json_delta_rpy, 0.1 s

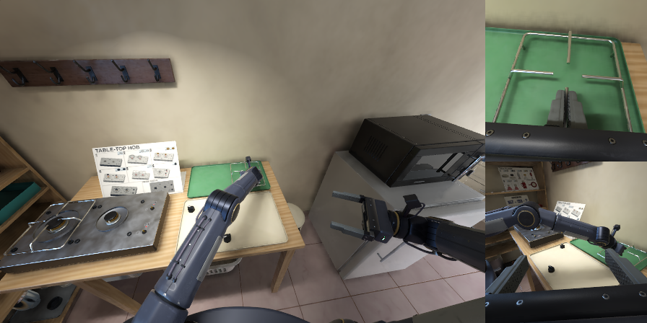R 364 -278 314, 41 90 -12, 91 -41 3, 110. L 802 -20 52, 74 11 -66, 14 -99 0, 5. Base. Camera 60 -1 726, 79 1 -61, 2 -100 0

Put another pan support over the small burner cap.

{"left": {"position": {"x": -0.7, "y": 1.0, "z": 8.3}, "grip": 0.00}}
